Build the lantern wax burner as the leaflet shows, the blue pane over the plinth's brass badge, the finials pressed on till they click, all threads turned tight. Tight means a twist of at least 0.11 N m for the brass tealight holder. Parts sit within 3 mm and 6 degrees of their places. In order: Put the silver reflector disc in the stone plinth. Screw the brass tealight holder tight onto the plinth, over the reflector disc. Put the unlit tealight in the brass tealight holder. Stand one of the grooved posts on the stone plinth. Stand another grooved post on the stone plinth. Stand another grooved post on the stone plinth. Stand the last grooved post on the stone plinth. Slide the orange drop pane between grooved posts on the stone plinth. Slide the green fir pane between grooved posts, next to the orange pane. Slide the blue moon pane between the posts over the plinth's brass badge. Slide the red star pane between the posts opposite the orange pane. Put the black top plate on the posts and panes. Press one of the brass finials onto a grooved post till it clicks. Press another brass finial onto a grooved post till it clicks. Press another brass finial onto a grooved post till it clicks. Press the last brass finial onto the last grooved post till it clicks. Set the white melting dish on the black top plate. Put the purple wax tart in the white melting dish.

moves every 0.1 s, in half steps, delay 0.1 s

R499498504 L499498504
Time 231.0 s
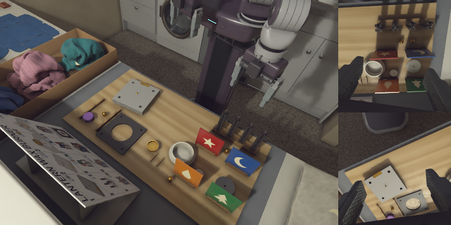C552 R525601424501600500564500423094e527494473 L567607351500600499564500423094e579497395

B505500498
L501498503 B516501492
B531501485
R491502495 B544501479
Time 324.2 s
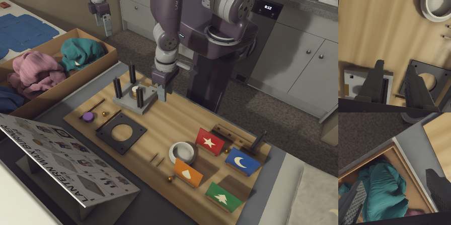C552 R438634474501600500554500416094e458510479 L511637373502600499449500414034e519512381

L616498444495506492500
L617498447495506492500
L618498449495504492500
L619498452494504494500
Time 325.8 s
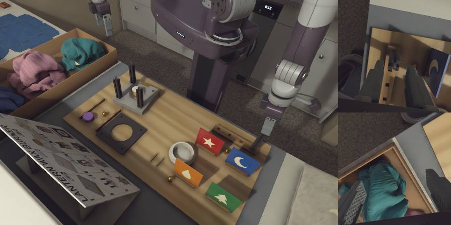C552 R439634474500600500554500416094e458510479 L596642344513599490440500420034e578519368

L502500501
hold
hold
hold
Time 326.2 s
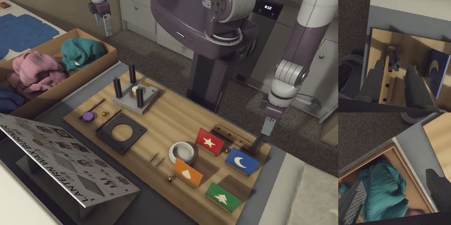C552 R439634474500600500554500416094e458510479 L596642344514599490440500420034e578520368

L499498502
L497498501
hold
hold
hold
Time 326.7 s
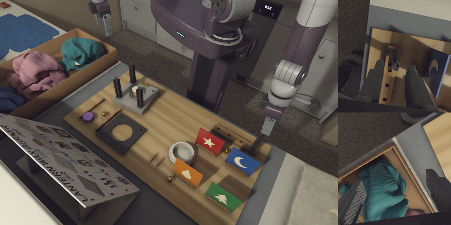C552 R439634474500600500554500416094e458510479 L596642344514598490440500420034e578519368

L499510502
L499524502
L499534504500502500500
L499538502
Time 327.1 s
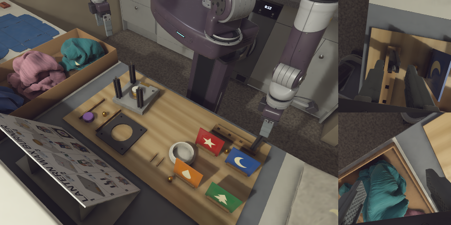C552 R439634474500600500554500416094e458510479 L596646344514599490440500420034e578522368

L499534502
L499528502
L499518502
L500510500
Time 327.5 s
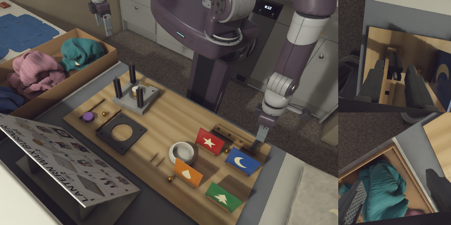C552 R439634474500600500554500416094e458510479 L595653344514599490439500420034e578530368

hold
L499500502500500500477
hold
hold
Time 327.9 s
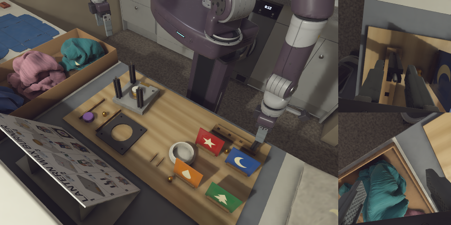C552 R439634474500600500554500416094e458510479 L595654344514599490439500420021e578531368

hold
L502494501
L502474501
L496456501
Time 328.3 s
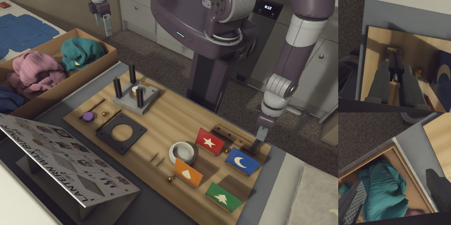C552 R439634474500600500554500416094e458510479 L595653344514599490439500420019e578531368

L470458502
L437468505500498500500
L403478514
L381484523500496500500
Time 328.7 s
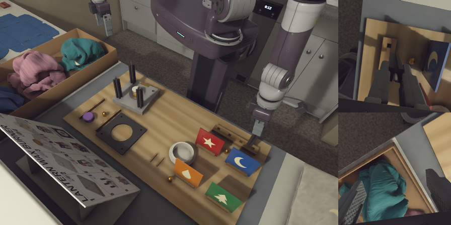C552 R439634474500600500554500416094e458510479 L586645344514598489440500420019e573523369

L373488535
L374490544501496503500
L377492551501496503500
Re502500501 L382496557501494503500e425490520
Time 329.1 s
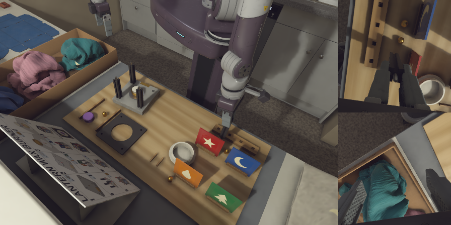C552 R439634474500600500554500416094e458510479 L559643351516598489443500418019e555520377

L386496563501494503500e423490519
Re500500500 L389498571503494503500e417490519
Re502500501 L393498578503496503500e416492527
L397498584503496503500
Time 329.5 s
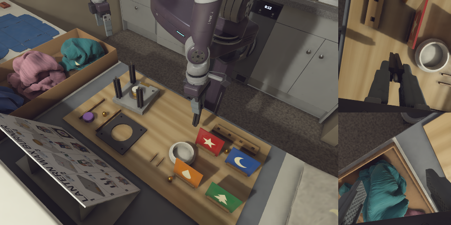C552 R439634474500600500554500416094e458510479 L534642365516598490446500416019e538518383

L405500591501494503500
L410502595501494503500
L417502600503494503500
L421504606
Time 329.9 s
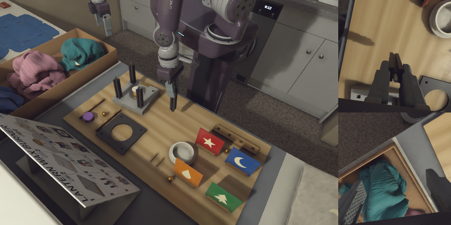C552 R438634474500600500554500416094e459510479 L516642382516598489449499414019e521518394

L430506611504496501500
L438508614
L454512598504496501500
L470514578
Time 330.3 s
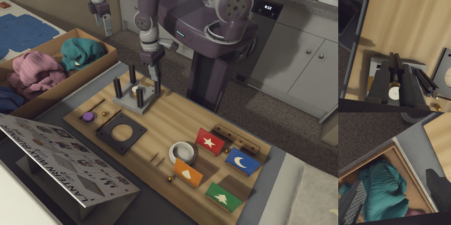C552 R438634474500600500554500416094e459510479 L498643408516598490451499413019e510520411

L485512548
L495508519
L500504506
hold
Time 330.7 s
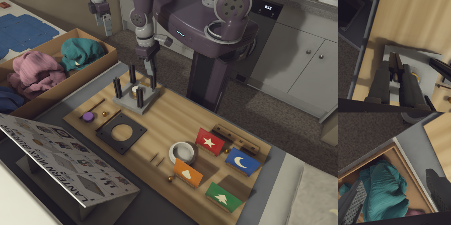C552 R438634474500600500554500416094e459510479 L495646417515598492452500412019e506523418

hold
hold
L503498499
hold
L505498498
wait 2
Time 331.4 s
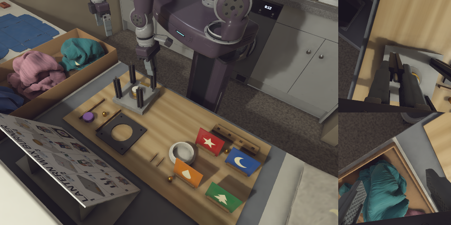C552 R438634474500600500554500416094e459510479 L495646417515598492452500412019e506523418

hold
L502500501
L500504500
L498508499
L500510500
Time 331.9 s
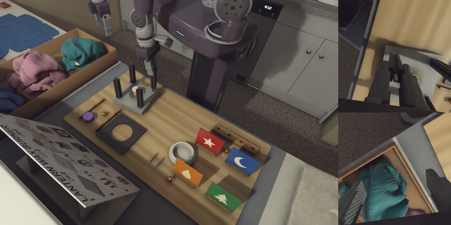C552 R438634474500600500554500416094e459510479 L495646417515598492452500412019e506523418

L499510502
L502508501
L503508499
L503508499
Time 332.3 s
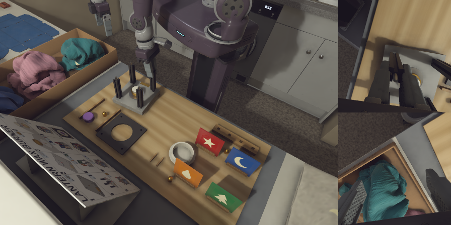C552 R438634474500600500554500416094e459510479 L494648417515598492452500412019e504526419

L503510499
L503510499
L503508499
L503506499
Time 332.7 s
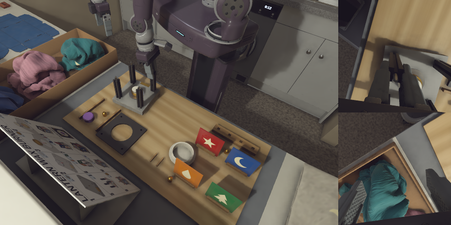C552 R438634475500600500554500416094e459510479 L495651417515599492452500412019e503527419

L503504499
hold
hold
L503498499
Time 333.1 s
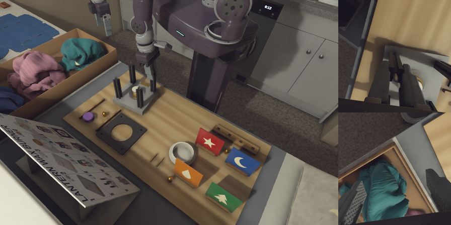C552 R438634474500600500554500416094e459510479 L495652417515598492452500412019e503528419

hold
hold
hold
L503498499500500500515
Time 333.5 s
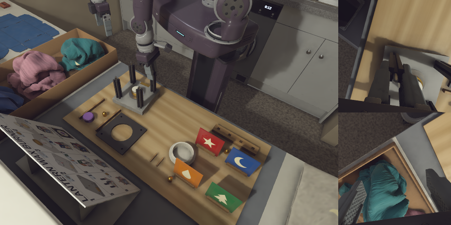C552 R438634474500600500554500416094e459510479 L495652417515598492452500412019e503528419

hold
hold
L502500501
L502494501
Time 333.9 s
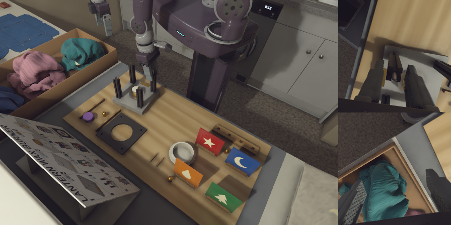C552 R438634474500600500554500416094e459510479 L495652417515598492452500412034e503528419

L503478499
L503460499
L503448499
L505444493
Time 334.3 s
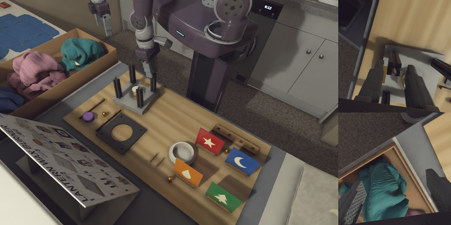C552 R438634474501600500554500416094e459510479 L495646417515599492452500412034e505524418

L510456478
L518468456500502500500
L530480424501502503500
L537488397501502503500
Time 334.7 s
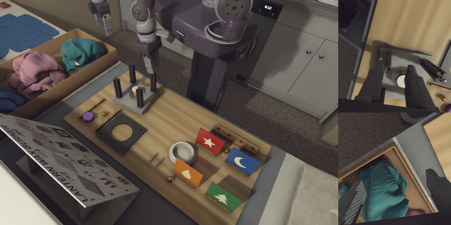C552 R438634475501600500554500416094e459510479 L497637410514599492451500413034e511516414

L543494380501504503500
L543498375502506505500
L543502375502506507500
L543506375500506506492
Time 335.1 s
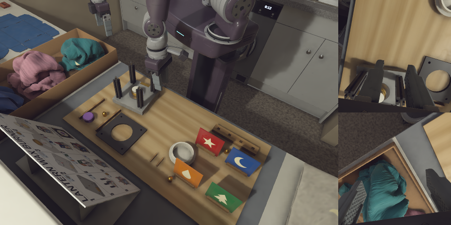C552 R438634474500600500554500416094e459510479 L504637388511599495449502414034e516513396

L543508375501506504500
L543508375501506504500
L542508373500506506500
L542510373500506506500
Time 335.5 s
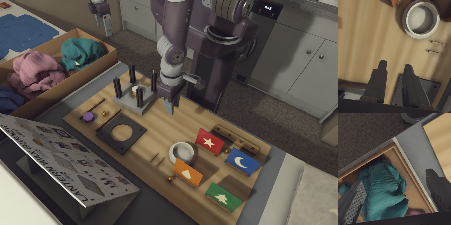C552 R438634474500600500554500416094e459510479 L515639358506600498445501416026e522514374

L542514371501506504500
L542516371501504504500
L542518373499504504500
L541520381499504504500
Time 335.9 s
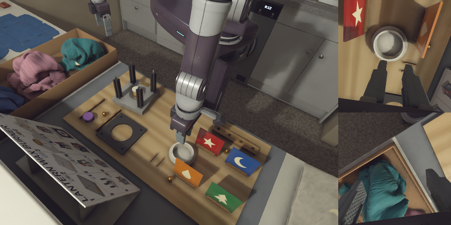C552 R439634474500600500554500416094e459510479 L524643331502600500442501419026e531519355

L536522400499504502500
L528522423
L515516459
L505508485
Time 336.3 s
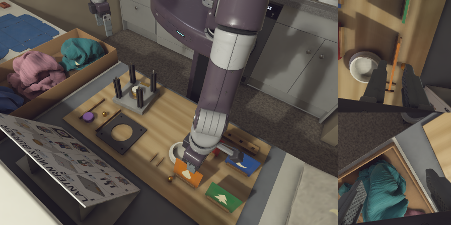C552 R439634474500600500554500416094e459510479 L530647311500600501440501420026e539528344

hold
hold
hold
hold
hold
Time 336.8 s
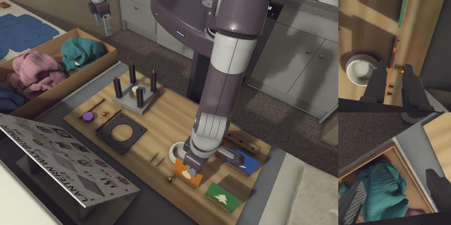C552 R439634474500600500554500416094e459510479 L531648310500600500440500420026e539530343

hold
L501498504
hold
hold
L493504508
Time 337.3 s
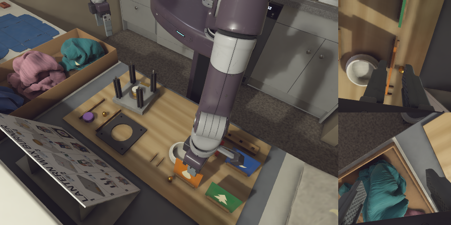C552 R439634474500600500554500416094e459510479 L531648311500600500440500420026e539530343

L484510514
L483522517
L486532516
L492534510
